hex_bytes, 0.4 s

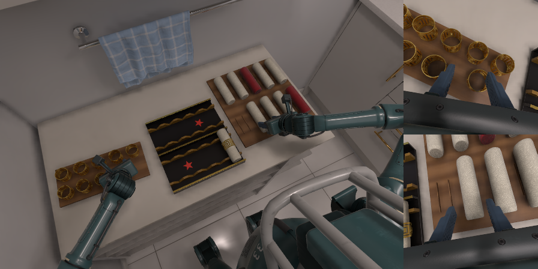R 262 815 460, -25 82 52, 91 1 42, 54. L -300 816 273, -38 76 52, 81 0 59, 55. Base. Camera 893, 0 90 44, 100 0 0

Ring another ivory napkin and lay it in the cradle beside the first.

7238148FE80080080083574C91D9168008008007F8800800800
